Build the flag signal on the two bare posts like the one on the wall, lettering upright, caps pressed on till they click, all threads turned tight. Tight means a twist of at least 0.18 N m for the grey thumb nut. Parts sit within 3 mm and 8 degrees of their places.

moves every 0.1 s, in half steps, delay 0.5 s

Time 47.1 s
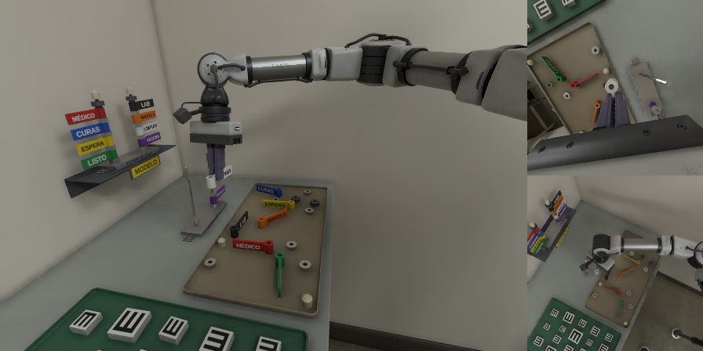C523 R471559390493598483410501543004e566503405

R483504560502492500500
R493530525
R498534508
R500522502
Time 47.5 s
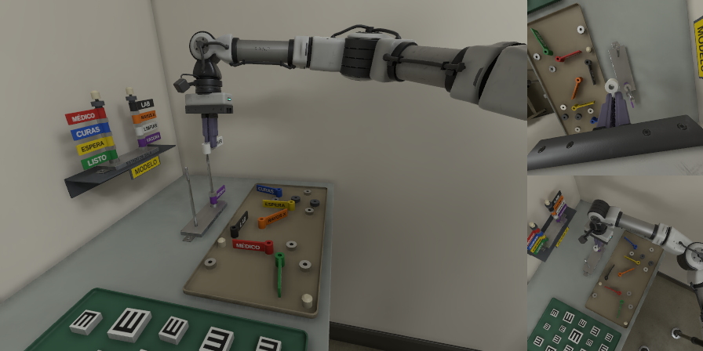C523 R464546417494598482405500530004e552499399

R500510500
hold
R500502500500498500500
hold
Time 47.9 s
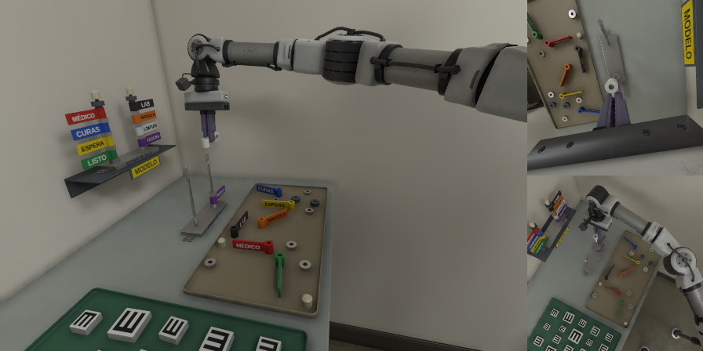C523 R462549425495598482404500526004e545501395

hold
hold
hold
R498500500
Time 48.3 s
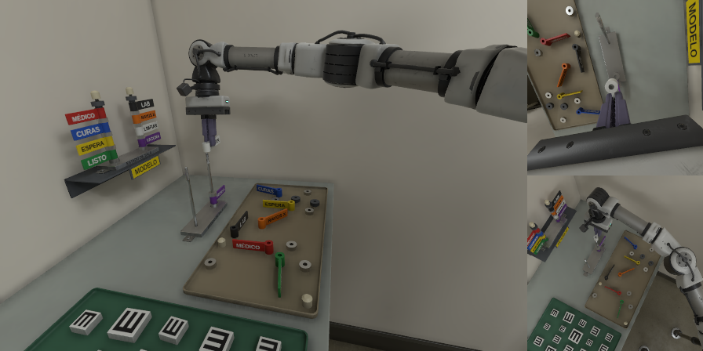C523 R462551425495598483404499526004e545502395

R498502502
R500506502
R500510500
R500512500
R500512500
R500512500
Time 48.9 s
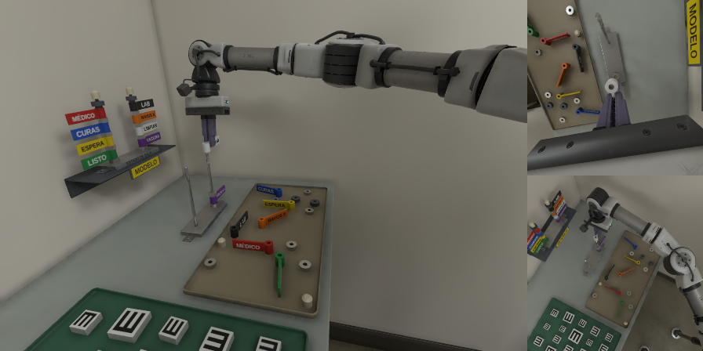C523 R462551425495598483403499526004e545502395

R500510500
R500510500
R500510500
R500510500
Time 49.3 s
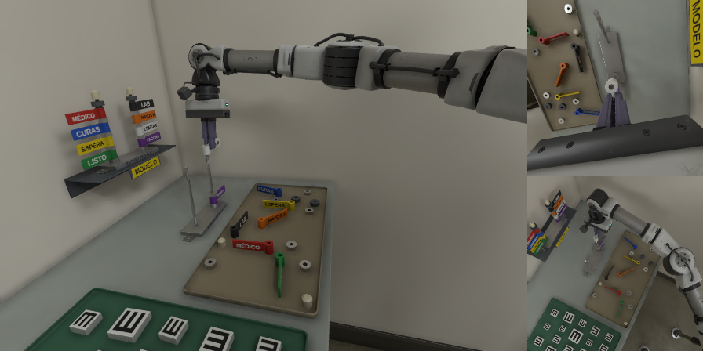C523 R462553425495598483403500526004e545503395

R500510500
R500510500
R500512500
R500512500
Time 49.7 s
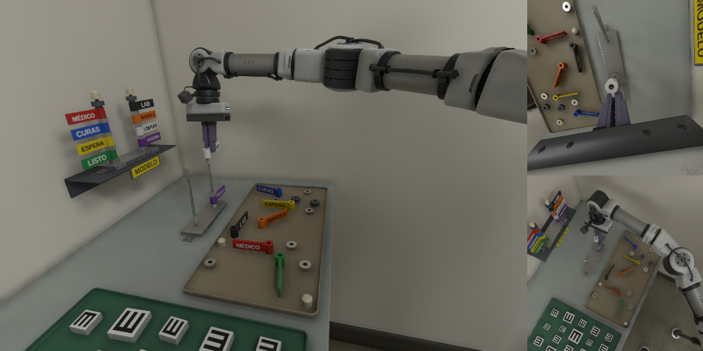C523 R462556425495598483403500526004e545504395

R500510500
R500510500
R500510500
R498508502
